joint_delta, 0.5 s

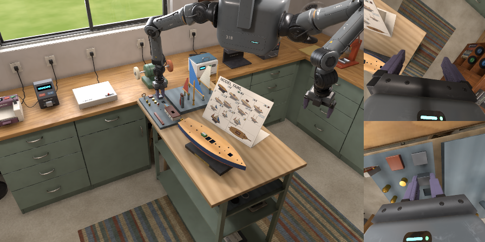R joints 7 71 -120 71 22 -1 45, -58 -599 40, 1 0 -100, -82 57 -1, 29. L joints -23 130 0 128 -62 26 124, 266 428 459, -34 5 -94, 21 98 -3, 94. Torso joints 773. Base. Camera 1525 402 1237, -71 -37 -61, -46 89 0

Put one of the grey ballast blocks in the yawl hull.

R567613526708420423410471 B500500500
